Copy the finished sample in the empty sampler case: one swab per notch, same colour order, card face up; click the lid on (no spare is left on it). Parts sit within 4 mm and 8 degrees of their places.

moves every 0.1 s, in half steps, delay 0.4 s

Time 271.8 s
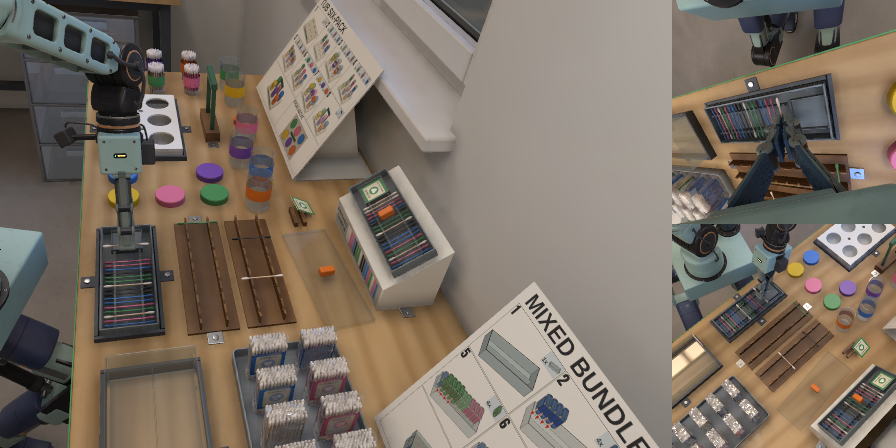C539 R442666422510594467472534590000e404558374

R505514487
R502510496500500500510
R500506500
R500500500
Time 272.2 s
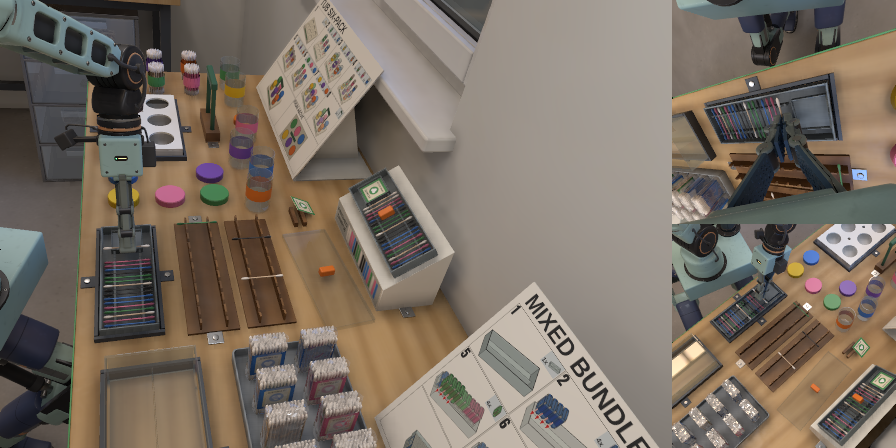C539 R443667420510594467472534590000e404558373

R500486500
R503472500e508508473
R514466500e508508476
R528466501e503504492
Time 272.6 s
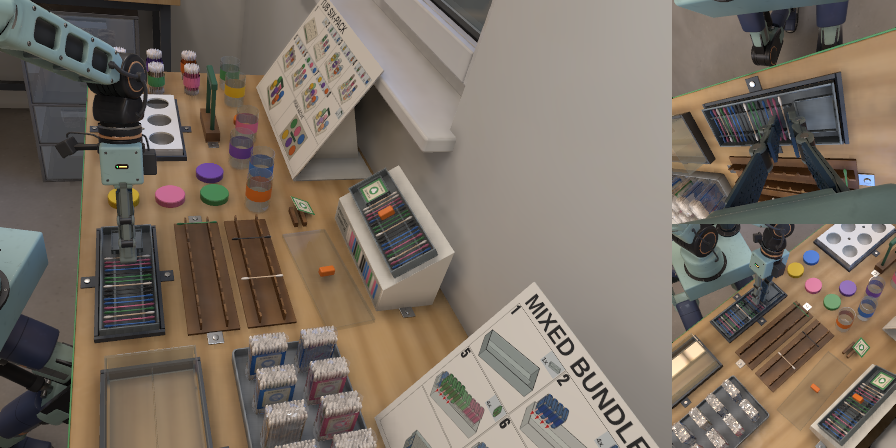C539 R443669419510594467472534590016e404558374

R551478501e501496516
R571492499e500488541
R585498499499500499495e503488555
R593500500e520496550
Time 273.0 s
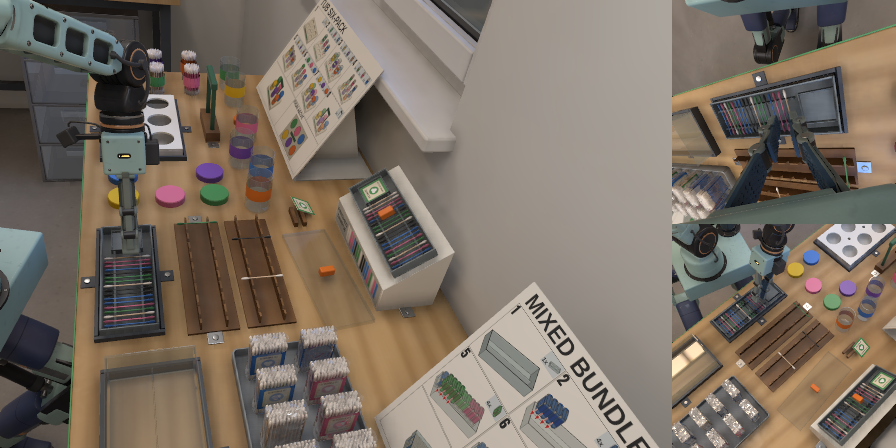C539 R445663419510594468472534590016e405559369

R598500501e550510524
R599500500
R598502498
R596504500
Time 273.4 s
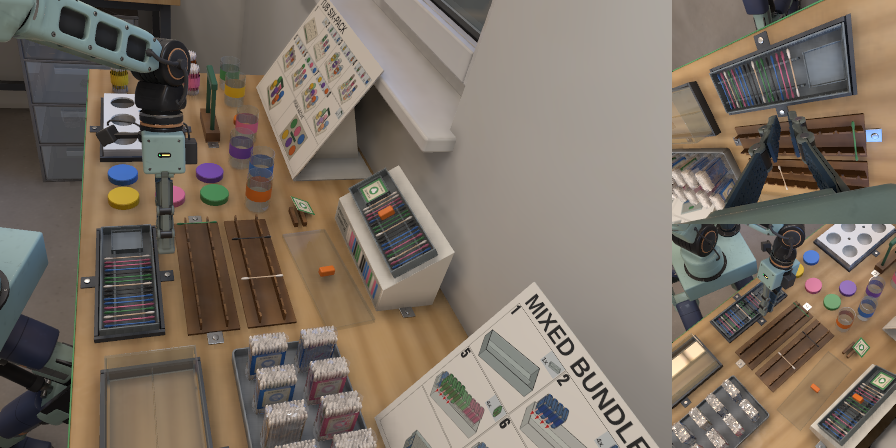C539 R461661418509594467472534590012e406558377

R588508499
R582512499
R561518500
R537520501
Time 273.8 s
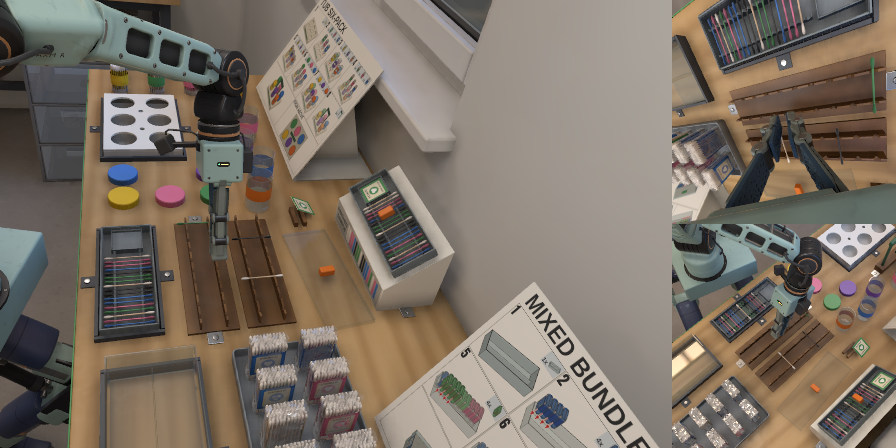C539 R483661418509594467472534590011e421563378

R516512502
hold
R500500500
hold
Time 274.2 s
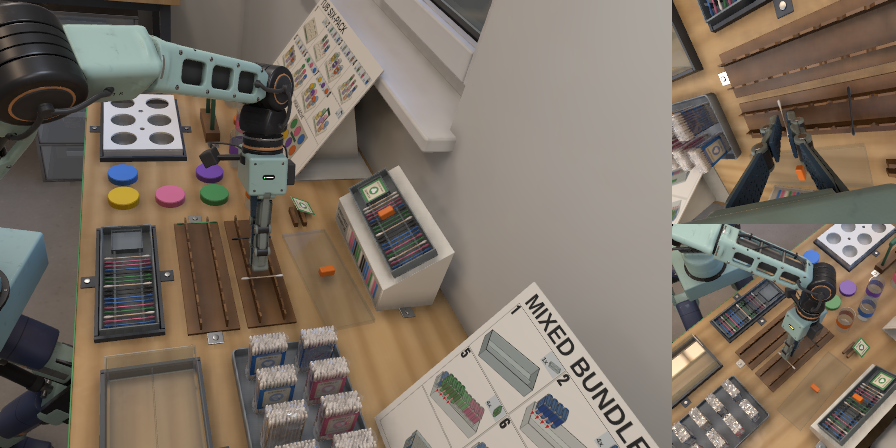C539 R498663418509594467472534590011e436571378

R500502500
R502512493
R505522487
R503522489
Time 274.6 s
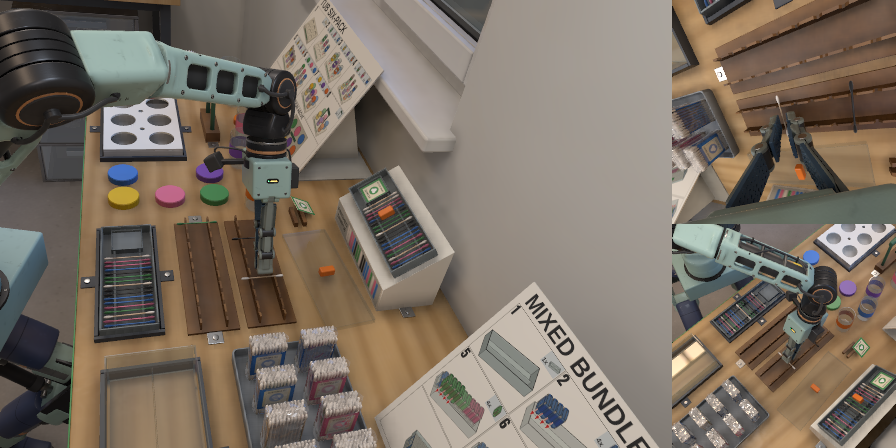C539 R499664418510594467472534590011e438572378

R502514496
hold
R500502500
R500500500500500500489
